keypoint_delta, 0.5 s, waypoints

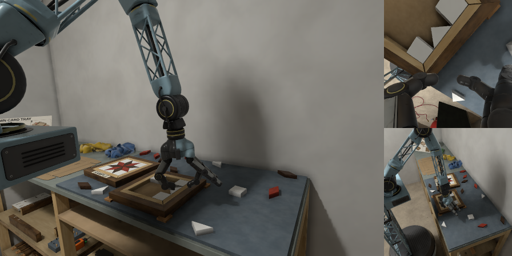R -50 328 699, 5 100 1, 99 -5 9, 38, tips 0 -32 158, 30 122 159, 0 29 161, -30 125 157. Base. Camera 420, -1 17 98, 100 4 0

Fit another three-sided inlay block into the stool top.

R536508413514500476482501533t500500500i500503497m500500500r500500500 B500500500
